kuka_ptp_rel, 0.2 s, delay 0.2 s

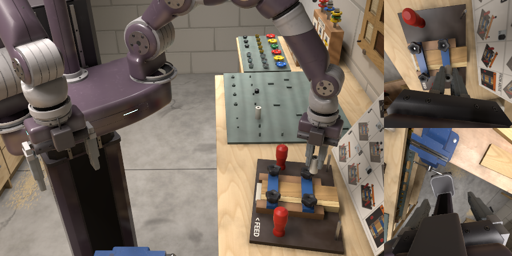R joints -11 -12 36 115 0 41 11, 322 -138 1162, 0 0 -100, 0 -100 0, 94. L joints 32 41 27 76 0 36 -92, 445 426 1004, 0 0 -100, 88 48 0, 18. Torso joints 858. Base. Camera 957 -245 1630, -72 44 -54, 55 84 -4

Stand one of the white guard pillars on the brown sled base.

R: PTP_REL {A1 -0.03, A2 -0.07, A3 -0.01, A4 0.06, A5 -0.01, A6 0.00, A7 0.03}
L: PTP_REL {A1 -3.51, A2 7.80, A3 -4.67, A4 -9.03, A5 0.47, A6 5.70, A7 3.44}
L: GRIP(0.0)
